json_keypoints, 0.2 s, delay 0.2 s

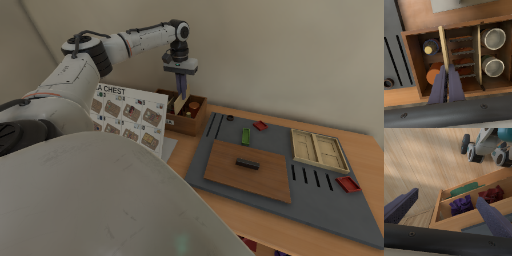R 250 -351 302, 0 0 -100, 0 100 0, 128. L 490 550 149, 1 0 -100, -50 87 -1, 5. Base. Head 49 44. Camera 124 62 532, 47 54 -69, 75 -66 0
{"right": {"points": [250.4, -350.8, 421.9, 250.3, -424.8, 301.9, 250.6, -276.8, 301.9]}, "left": {"points": [488.6, 550.6, 268.5, 483.7, 560.9, 148.4, 496.1, 539.3, 148.6]}, "base": [0.0, 0.0, 0.000], "head": [0.855, 0.766]}

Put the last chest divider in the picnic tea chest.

{"right": {"points": [250.5, -350.8, 421.9, 250.4, -424.8, 301.9, 250.6, -276.8, 301.9]}, "left": {"points": [489.1, 550.5, 233.9, 485.0, 558.6, 113.8, 495.0, 541.2, 114.0]}}
